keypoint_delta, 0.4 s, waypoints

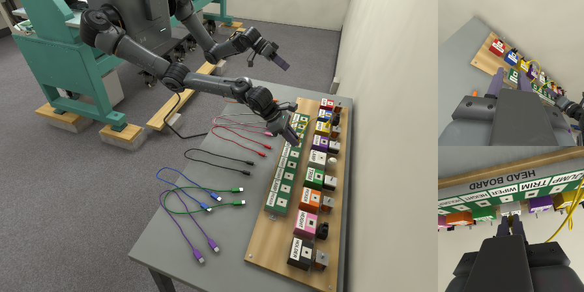R 278 636 686, 66 70 -27, 38 -1 93, 12. L 297 534 1060, 77 45 -45, -20 -49 -85, 33. Base. Camera 734, 0 69 72, 100 0 0

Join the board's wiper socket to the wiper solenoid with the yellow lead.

R500505499504500510495500489 L500500500498503498503497501 B500500500
